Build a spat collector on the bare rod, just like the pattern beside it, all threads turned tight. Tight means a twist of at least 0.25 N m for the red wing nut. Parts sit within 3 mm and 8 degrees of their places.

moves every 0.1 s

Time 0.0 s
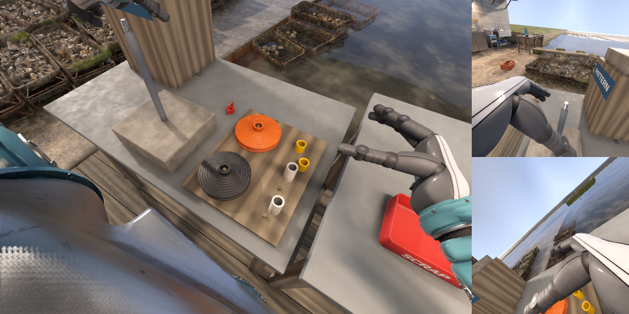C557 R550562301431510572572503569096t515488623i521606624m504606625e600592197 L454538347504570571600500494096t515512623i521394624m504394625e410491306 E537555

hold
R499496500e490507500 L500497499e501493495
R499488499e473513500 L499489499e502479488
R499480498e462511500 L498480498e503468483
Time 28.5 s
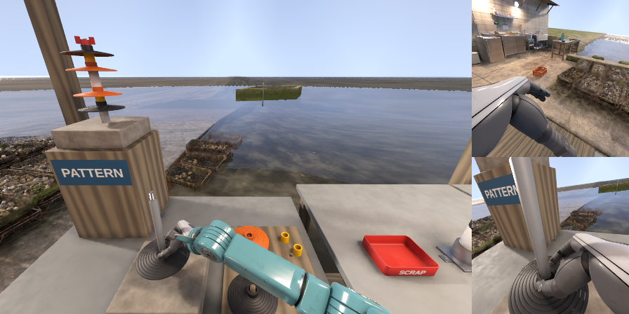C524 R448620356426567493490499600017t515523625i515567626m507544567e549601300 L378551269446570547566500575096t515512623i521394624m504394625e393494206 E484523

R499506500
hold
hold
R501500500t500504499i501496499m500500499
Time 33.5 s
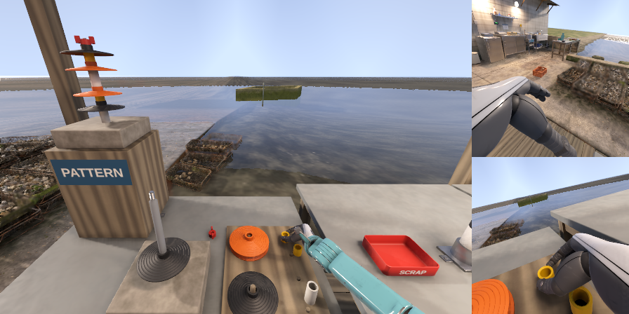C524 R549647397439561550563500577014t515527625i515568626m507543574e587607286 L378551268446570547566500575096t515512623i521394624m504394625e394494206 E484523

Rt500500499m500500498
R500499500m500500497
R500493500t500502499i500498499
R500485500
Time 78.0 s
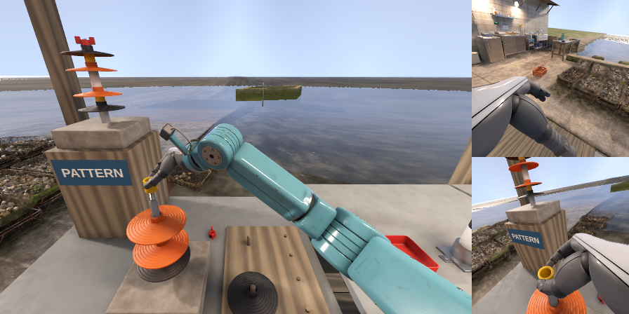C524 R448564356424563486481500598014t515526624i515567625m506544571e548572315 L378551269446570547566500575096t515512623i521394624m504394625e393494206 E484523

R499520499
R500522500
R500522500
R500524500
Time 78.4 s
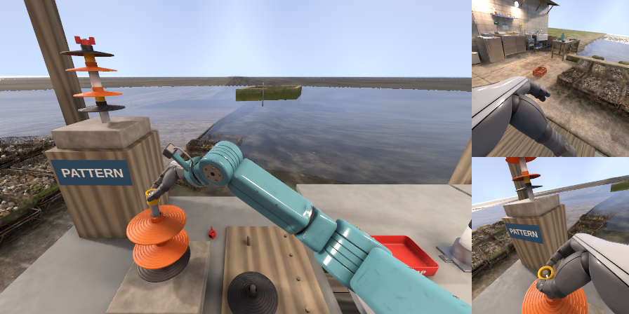C524 R448573356424563486481500598014t515526624i515567625m506544571e550577313 L378551269446570547566500575096t515512623i521394624m504394625e393494206 E484523

R500525500
R500520500e505508498
R500513500
R501506500
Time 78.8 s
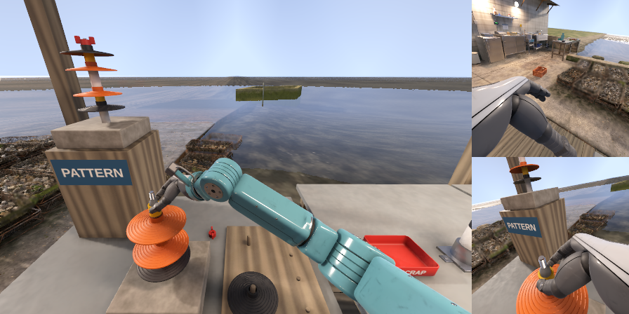C524 R448581356424563486481500598014t515526624i515567625m506544571e551581312 L378551268446570547566500575096t515512623i521394624m504394625e393494206 E484523

hold
hold
Rt500502500
R502499500t500501500i500499500
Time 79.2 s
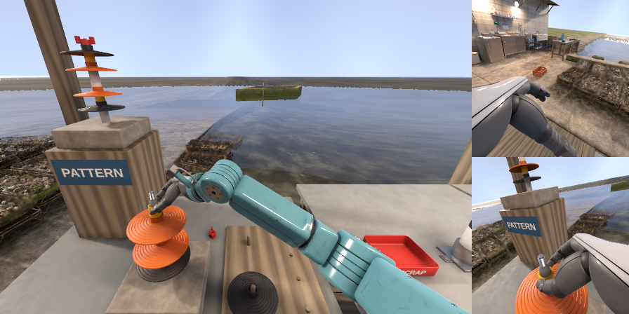C524 R448581356424563486481500598014t515526624i515567625m506544571e552581312 L378551268446570547566500575096t515512623i521394624m504394625e394494206 E484523

R506497501t500499500i500501500
R512495502t500498500i500501500
R524494503500501500500t500498500i500502500
R534497502500503500500t500494500i500506500m500500501
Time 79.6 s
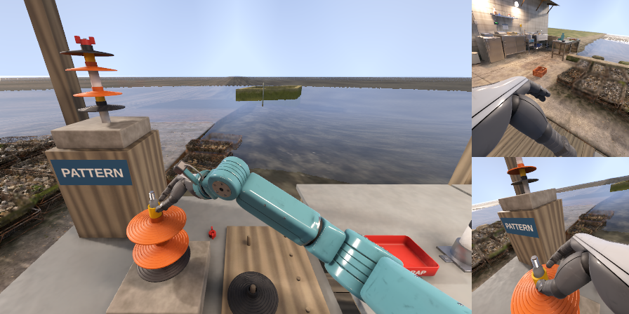C524 R454580357424563486482500598016t515524624i515569625m506544571e556581312 L378551268446570547566500575096t515512623i521394624m504394625e394494206 E484523

R539508498500506499500t500489500i500512500m500500502
R541521494500509499500t500489500i500511500
R539530491500511499500t500492500m500500502
R537534490499512499500
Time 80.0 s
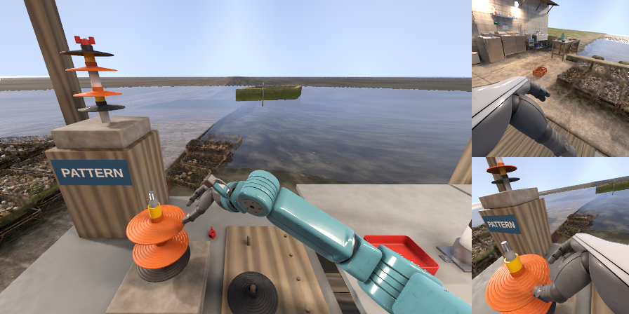C524 R471587355423564496494500600033t515513624i515581625m506544573e571589307 L378551268446570547566500575096t515512623i521394624m504394625e393494206 E484523

R535535489499512499500e532520479
R535535489500512499500m500500501e531518478
R535535489500511499500e529517476
R535535489500511499500e527516474
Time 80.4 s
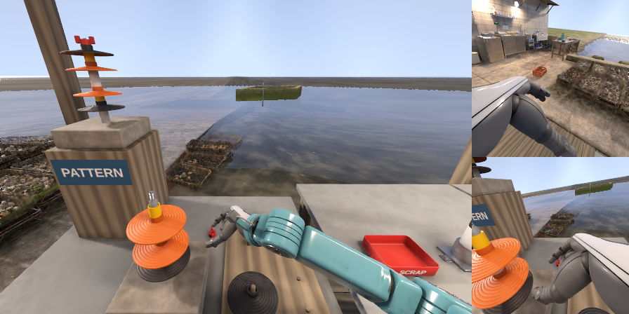C524 R487602350424565509512500599035t515512624i515581625m506544574e584597297 L378551268446570547566500575096t515512623i521394624m504394625e393494206 E484523

R535535489500512498500e525514472
R535535489499512498500e524512472
R535535490499512499500e523510471
R535535490500511499500e522508471
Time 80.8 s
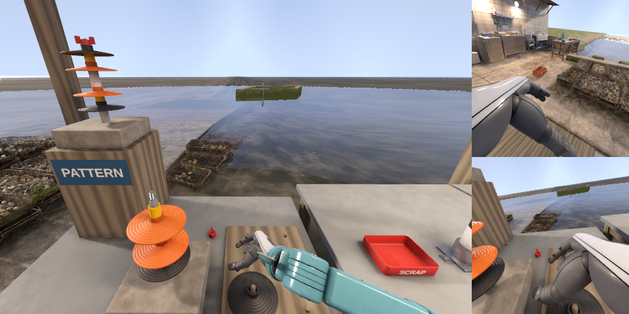C524 R502617346428566522530500596035t515512624i515581625m506544574e595602285 L378551268446570547566500575096t515512623i521394624m504394625e393494206 E484523

R534535490500509499500e522505471
R533535490500508499500e522502472
R531534491
R527531492500502500500
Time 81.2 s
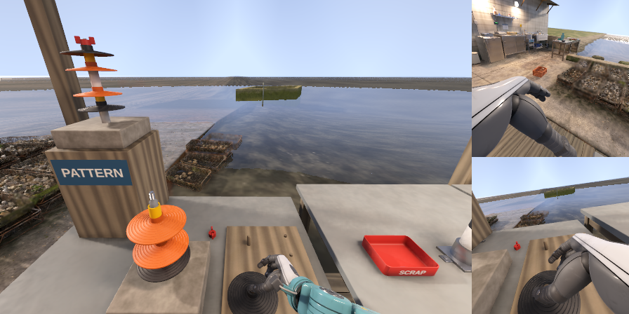C524 R516632342432567530540500592035t515512624i515581625m506544574e605603273 L378551269446570547566500575096t515512623i521394624m504394625e393494206 E484523

R519522495
R511513497
R505506499
hold
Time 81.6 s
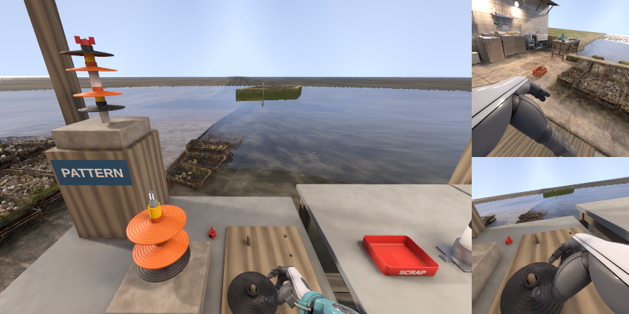C524 R522639341432567530540500591035t515512624i515581625m506544574e608602268 L378551269446570547566500575096t515512623i521394624m504394625e393494206 E484523

hold
hold
R495504502
R490510504500501500500
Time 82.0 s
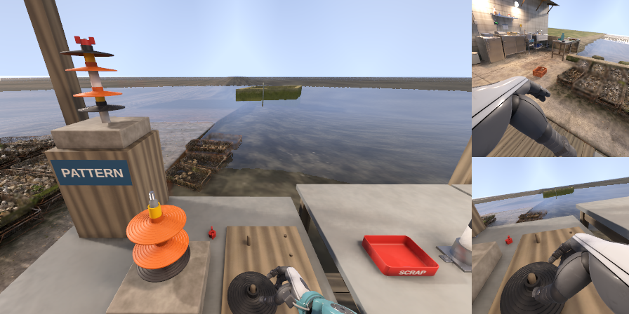C524 R521640341432567530541500591035t515512624i515581625m506544574e608603268 L378551269446570547566500575096t515512623i521394624m504394625e393494206 E484523

R485515507
R483518508
R485516507e483511506
R488512505e487507505
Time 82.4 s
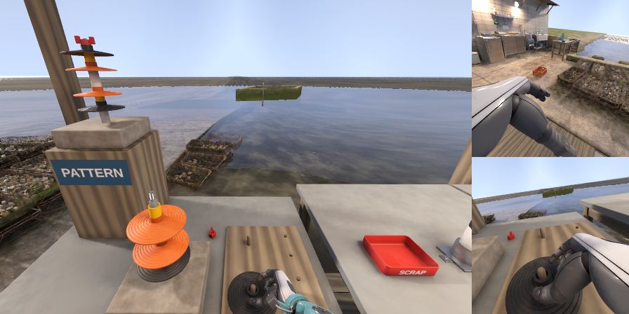C524 R515647344432567531541500591035t515512624i515581625m506544574e600609270 L378551268446570547566500575096t515512623i521394624m504394625e394494206 E484523

Re492504502
R498502500
hold
R500500500
Rt500503500i500497500
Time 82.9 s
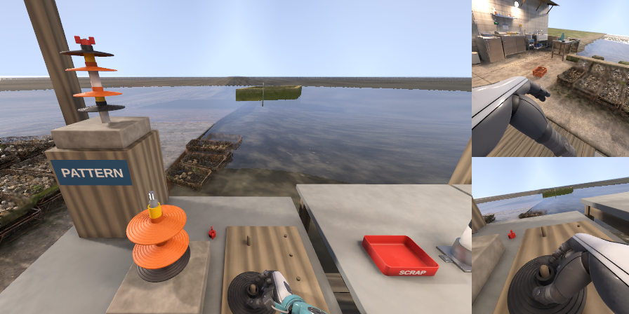C524 R513648345432567531541500591035t515512624i515581625m506544574e598610270 L378551269446570547566500575096t515512623i521394624m504394625e394494206 E484523

Rt500509500i500492500
Rt500512500i500488500
Rt500511500i500488500
Rt500510500i500489500
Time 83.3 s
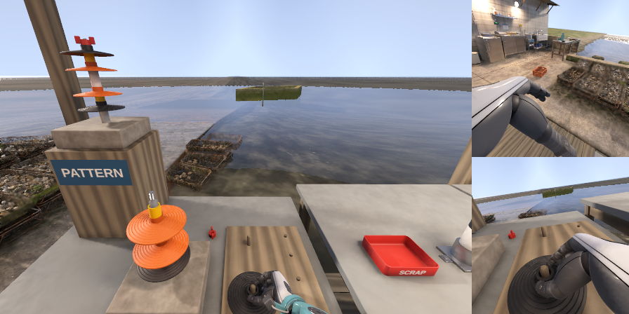C524 R513648345432567531541500591018t515523624i515569625m506544574e598610270 L378551269446570547566500575096t515512623i521394624m504394625e393494206 E484523

Rt500509500i500495500
Rt500501499i500498499m500500499
Rt500502498i500496498m500500497
R500499500t500501499
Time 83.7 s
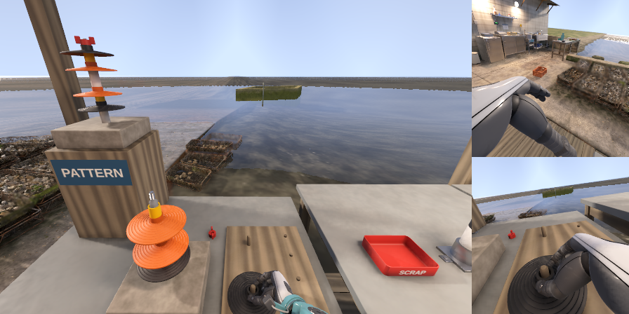C524 R513648345432567531541500591017t515523624i515568625m506544572e598610270 L378551269446570547566500575096t515512623i521394624m504394625e393494206 E484523

R500494500t501507499i501492499m500500497
R500486500m500500497
R500473500
R500462501t500507499m500500497
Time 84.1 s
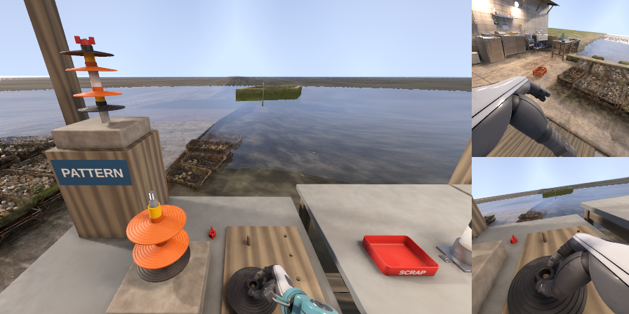C524 R513640345432567531541500591017t515523624i515567626m507544569e599608271 L378551269446570547566500575096t515512623i521394624m504394625e393494206 E484523

R498453501e506486518
R495449501500498499500
R490449502499495500500
R485450503499494500500
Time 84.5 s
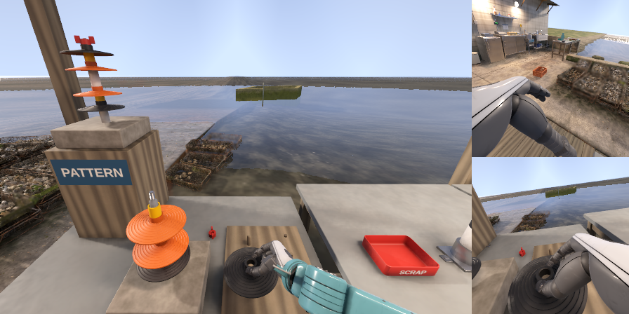C524 R510618345431567527537500593017t515523624i515567626m507544567e600602280 L378551268446570547566500575096t515512623i521394624m504394625e394494206 E484523

R480451504500492500500e488485528
R476453505500490500500e485484529
R475454506500489500500e482484529
R474455506500489500500e479484529
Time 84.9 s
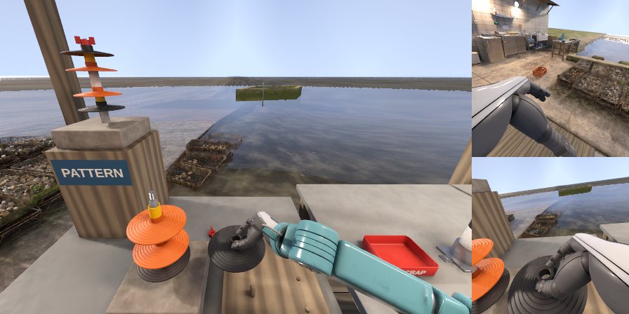C524 R500598347428568517524500597017t515523624i515567626m507544567e594596292 L378551269446570547566500575096t515512623i521394624m504394625e393494206 E484523

R473455506500489500500e477482529
R473455506500490501500e476479528
R473454506500490501500
R474455505500489500500
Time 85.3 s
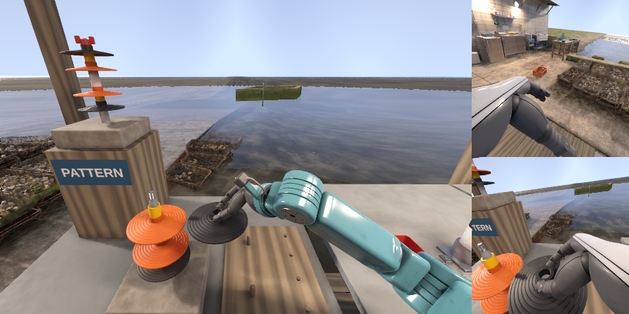C524 R488578349426567506508501600017t515523624i515567626m507544567e583587304 L378551268446570547566500575096t515512623i521394624m504394625e394494206 E484523

R473455505500489500500
R471457506500490500500
R465463507501491501500
R459471508501492501500
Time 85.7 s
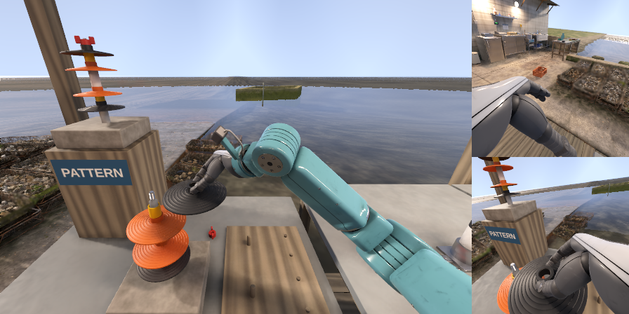C524 R474561351426567495493500600017t515523624i515567626m507544567e569576313 L378551268446570547566500576096t515512623i521394624m504394625e394494206 E484523

R453484509
R450495509500498500500
R452502508
R458505507e467491499
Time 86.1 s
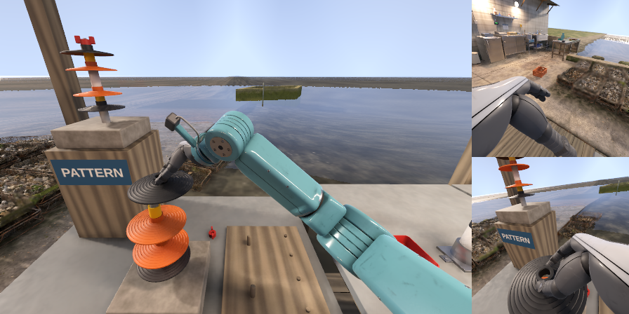C524 R454559355427568492489501599017t515523624i515567626m507544567e551570315 L378551268446570547566500576096t515512623i521394624m504394625e394494206 E484523

R473508505
R488510503
R496508501
hold
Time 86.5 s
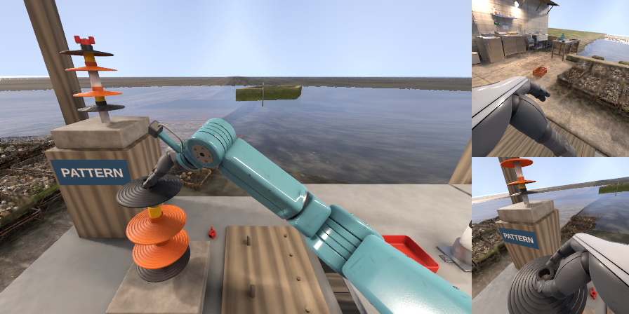C524 R448562356427567492490500599017t515523624i515567626m507544567e545570315 L378551268446570547566500575096t515512623i521394624m504394625e393494206 E484523

hold
hold
R501506501
R501512501
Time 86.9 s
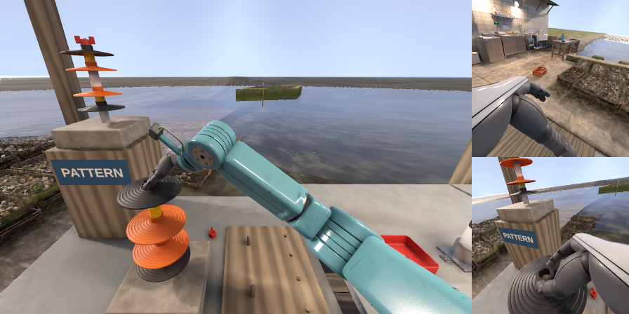C524 R448564356426567492490500599017t515523624i515567626m507544567e545570315 L378551268446570547566500575096t515512623i521394624m504394625e394494206 E484523

R501516500
R501518500
R500519500
R500519500
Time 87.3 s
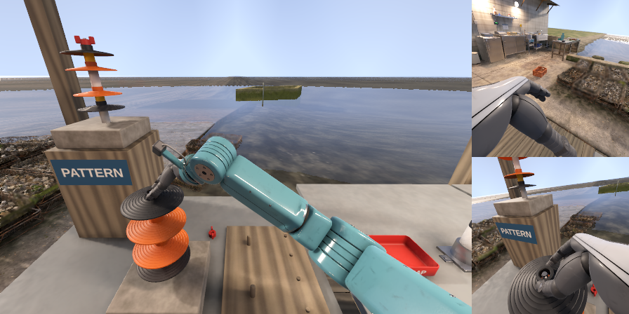C524 R449572356426567492490500599017t515523624i515567626m507544567e547575313 L378551268446570547566500575096t515512623i521394624m504394625e393494206 E484523

R500517500
R500513500
R500508500
hold
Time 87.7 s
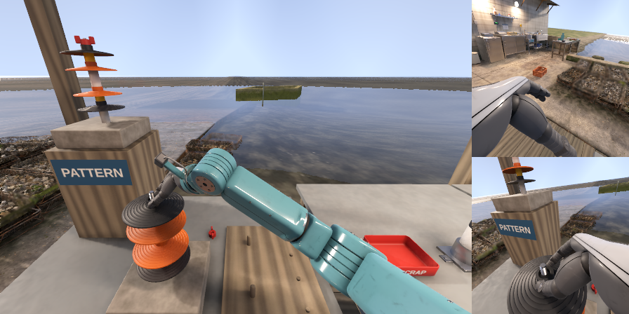C524 R449576356426567492490500599017t515523624i515567626m507544567e548579312 L378551268446570547566500575096t515512623i521394624m504394625e393494206 E484523

hold
Rt501503499i500497499
R502499500t499500500i500499500
R507497501t500499500i500501500
R514494501t499498500i500502500
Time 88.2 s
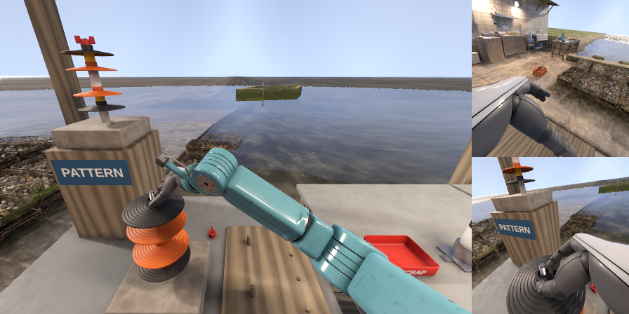C524 R450576356427567492490500599018t515522624i515568626m507544567e549579312 L378551268446570547566500575096t515512623i521394624m504394625e394494206 E484523

R528491501500501500500t500498500i500502500
R539492501500502501500t500494500i500507500m500500502e534501501
R548499499500503501500t500491500i500511500m500500504
R552507497500504501500t500493500m500500505
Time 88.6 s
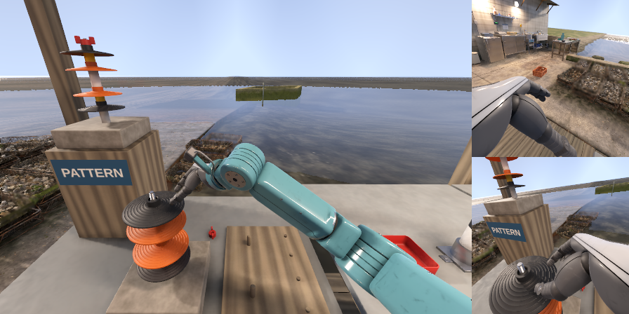C524 R465574357426567495493500600027t515517624i515575626m507544569e562580312 L378551269446570547566500575096t515512623i521394624m504394625e393494206 E484523

R553513495500504501500m500500504
R552515495500505502500m500500503
R552517494499505502500
R551519494499504501500e550506476
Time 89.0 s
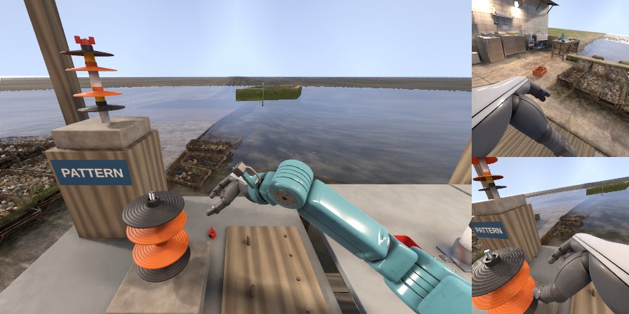C524 R488580354424565501501500600033t515513624i515580626m507544574e583587305 L378551269446570547566500575096t515512623i521394624m504394625e393494206 E484523

R546521495500503500500e547502474
R540521496e540501474
R528518497e529500480
R517512499
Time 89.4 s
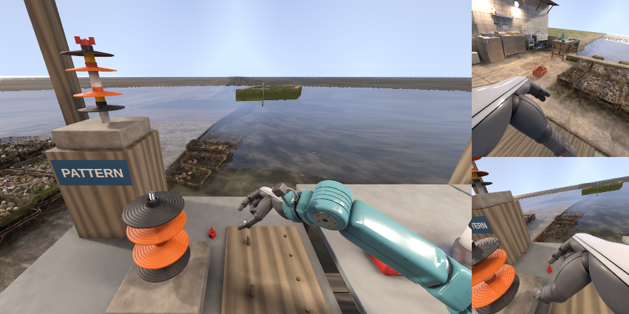C524 R505588353424564503503500600033t515513624i515580626m507544574e600587294 L378551269446570547566500575096t515512623i521394624m504394625e393494206 E484523

R507506500
hold
hold
R500500500
B501499500
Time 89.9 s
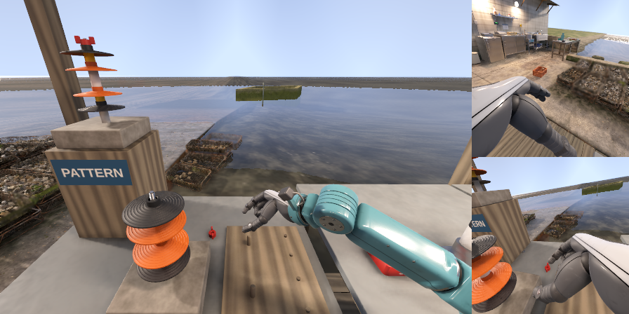C524 R507589352424565503503500600033t515513624i515580626m507544574e602587293 L378551268446570547566500575096t515512623i521394624m504394625e394494206 E484523

B507497504
B517492511
B529486519
B540482525
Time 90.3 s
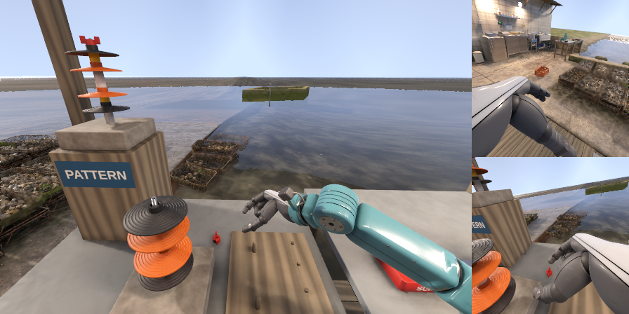C524 R507589352424565503503500600033t515513624i515580626m507544574e602587290 L378551269446570547566500575096t515512623i521394624m504394625e393494205 E484523

B548479530
B552477533
B554476535
B554476534
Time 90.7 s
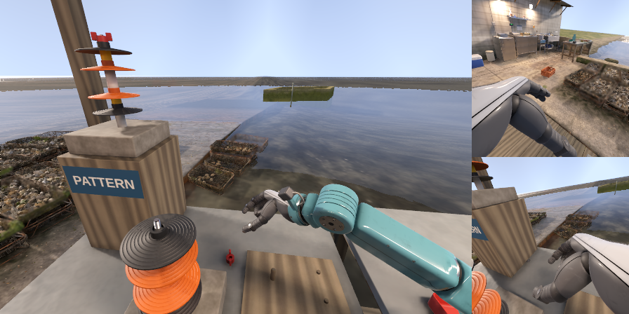C524 R507589352424565503503500600033t515513624i515580626m507544574e602587288 L378551268446570547566500575096t515512623i521394624m504394625e393494204 E484523

B550477532
B543480528
B534485522
B524490515
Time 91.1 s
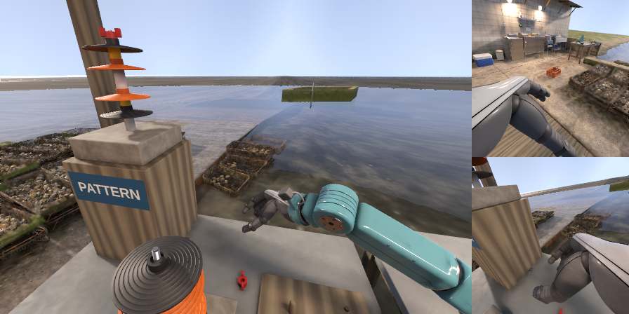C524 R507590352424565502503500600033t515513624i515580626m507544574e602587290 L378551268446570547566500575096t515512623i521394624m504394625e393494204 E484523

B512495508
hold
hold
hold
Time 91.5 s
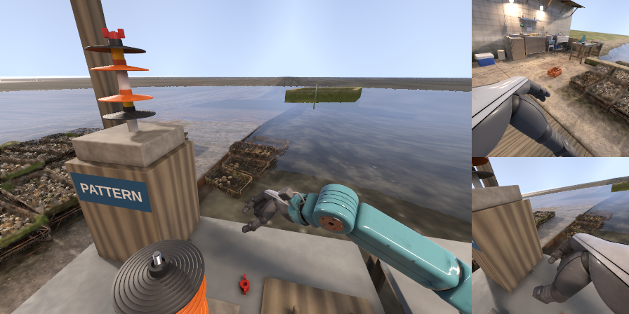C524 R507589352424565503503500600033t515513624i515580626m507544574e602587293 L378551269446570547566500575096t515512623i521394624m504394625e394494206 E484523

hold
hold
hold
R500501500
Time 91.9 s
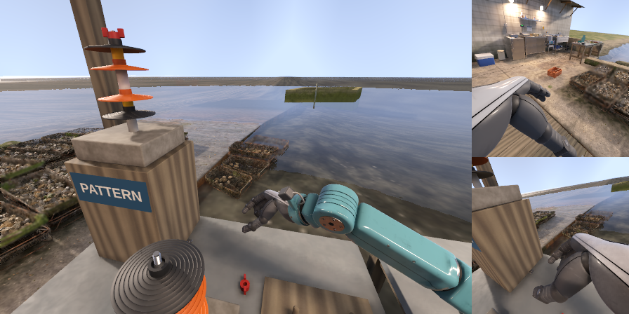C524 R507589352424565503503500600033t515513624i515580626m507544574e602587293 L378551268446570547566500575096t515512623i521394624m504394625e394494206 E484523

R501506500t500494500i500506500
R502513500t500489500i500511500
R504524500
R506535501
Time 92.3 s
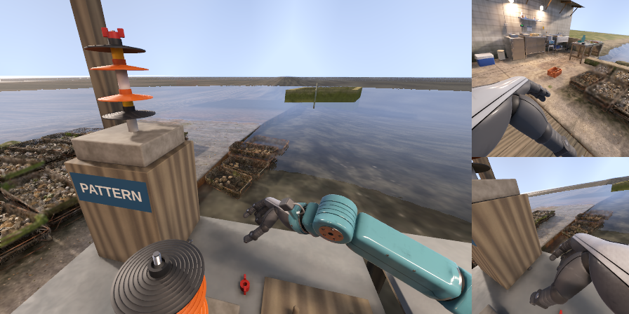C524 R508597352424565502503500600048t515503625i515590626m507544574e603589291 L378551268446570547566500575096t515512623i521394624m504394625e394494206 E484523

R507544501
R508548501500501499500
R508550500
R508550500
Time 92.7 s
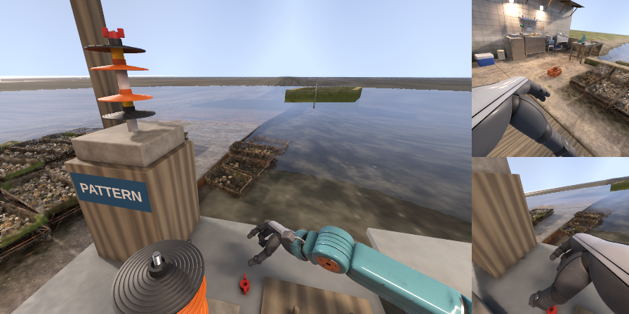C524 R511618353424565503504500600050t515502624i515591626m507544574e605595283 L378551268446570547566500575096t515512623i521394624m504394625e393494206 E484523

R508550501e500511487
R509549501e499510489
R510545501500501499500e498510490
R510540500
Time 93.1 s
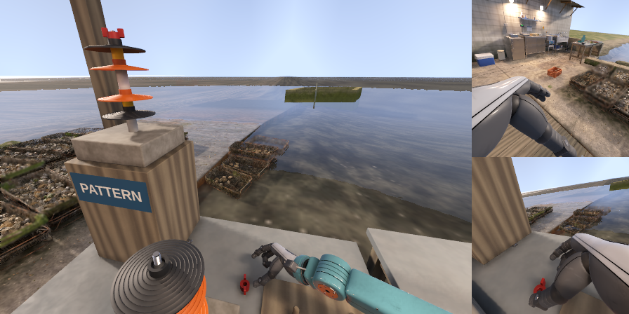C524 R515638353425566503504500600050t515502624i515591626m507544574e604600278 L378551269446570547566500575096t515512623i521394624m504394625e393494206 E484523

R508528500
R506518500
hold
R501502501
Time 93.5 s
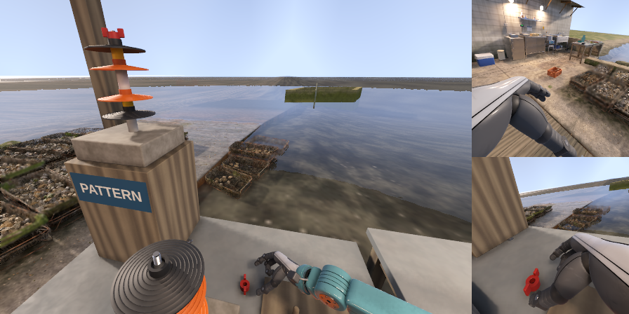C524 R517645353425566504505500600050t515502624i515591626m507544574e604601277 L378551269446570547566500575096t515512623i521394624m504394625e393494206 E484523

hold
R500500500
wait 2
R499500500
R499500499
hold
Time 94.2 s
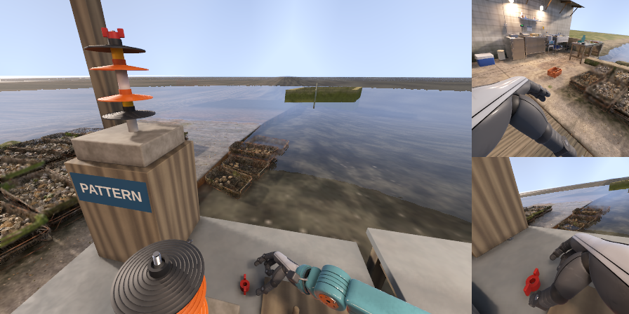C524 R517645353425566504505500600050t515502624i515591626m507544574e604602277 L378551269446570547566500575096t515512623i521394624m504394625e393494206 E484523

hold
hold
R495504500
R490509500
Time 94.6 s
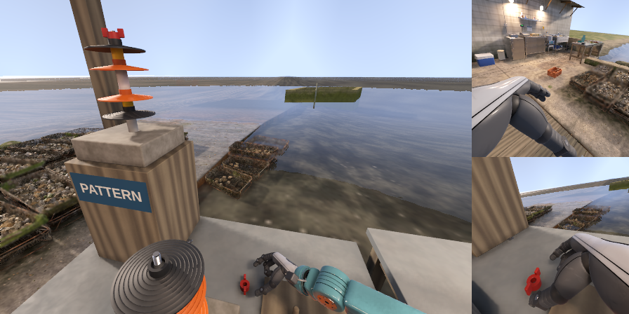C524 R516646353425566504505500600050t515502624i515591626m507544574e603602277 L378551269446570547566500575096t515512623i521394624m504394625e393494206 E484523

R485515501
R482518501
R483516500
R487512500
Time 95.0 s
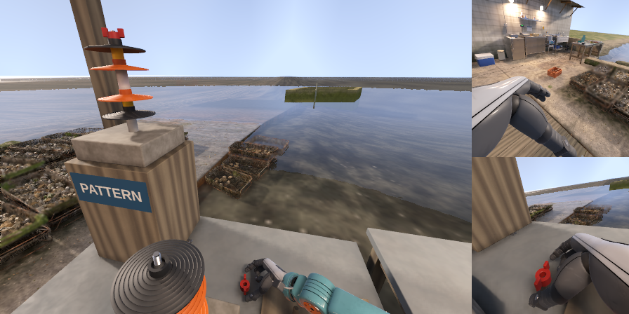C524 R509653353425566503505500600050t515502624i515591626m507544574e596608277 L378551269446570547566500575096t515512623i521394624m504394625e394494206 E484523

R493506500
hold
R500500500
hold
Rt500503500i500498500
Rt500508500i500493500
Rt500512500i500489500
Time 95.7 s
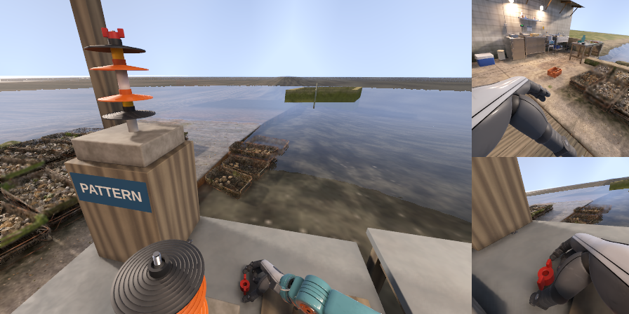C524 R508654353425566504505500600046t515505624i515588626m507544574e594609277 L378551269446570547566500575096t515512623i521394624m504394625e393494206 E484523

Rt500511500i500489500
Rt500511500i500489500
Rt500501500i500498500
R500499500t501501500i501498500m500500498
